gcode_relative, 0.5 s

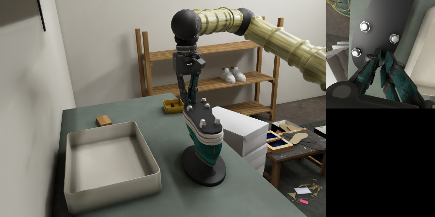R 591 -207 208, 0 -1 -100, 96 28 0, 12. Base. Camera 581 648 517, 10 -92 -37, -99 -8 -7

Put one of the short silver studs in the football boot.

G91 G1 X0.0 Y0.0 Z0.0 A0.0 B-0.5 C-55.3 S9.7
